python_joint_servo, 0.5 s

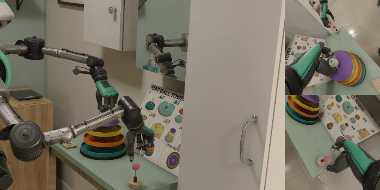R joints 34 48 -10 88 72 -78 -36, 546 -346 120, -1 0 -100, 74 67 -1, 53, tips 15 13 124, 24 81 125, 6 81 125, -10 40 66, -21 39 60. L joints 96 33 -94 87 105 -52 -27, 537 7 170, 1 1 -100, -26 97 1, 27, tips 16 -25 124, 24 -67 125, 6 -67 125, -10 -42 56, -22 -42 51. Torso joints 239. Base. Camera -14 -1717 696, 37 90 -24, 93 -37 5
right.servo_j([0.597, 0.845, -0.179, 1.537, 1.263, -1.360, -0.621])
right.gripper.move(0.053)
right.move_thumb(0.015, 0.013, 0.124)
right.move_index(0.024, 0.081, 0.125)
right.move_middle(0.006, 0.081, 0.125)
right.move_ring(-0.010, 0.040, 0.066)
right.move_little(-0.021, 0.039, 0.060)
left.servo_j([1.684, 0.579, -1.636, 1.520, 1.827, -0.907, -0.475])
left.gripper.move(0.027)
left.move_thumb(0.016, -0.025, 0.124)
left.move_index(0.024, -0.067, 0.125)
left.move_middle(0.006, -0.067, 0.125)
left.move_ring(-0.010, -0.042, 0.056)
left.move_little(-0.022, -0.042, 0.051)
torso.move(0.239)
base.move(0.000, 0.000, 0.000)

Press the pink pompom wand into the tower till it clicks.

right.servo_j([0.599, 0.844, -0.180, 1.535, 1.263, -1.360, -0.622])
right.move_ring(-0.010, 0.040, 0.065)
left.servo_j([1.554, 0.414, -1.427, 1.199, 1.986, -1.293, -1.125])
left.gripper.move(0.012)
left.move_thumb(0.014, -0.033, 0.122)
left.move_index(0.023, -0.065, 0.124)
left.move_middle(0.006, -0.063, 0.124)
left.move_ring(-0.010, -0.043, 0.056)
left.move_little(-0.021, -0.042, 0.051)
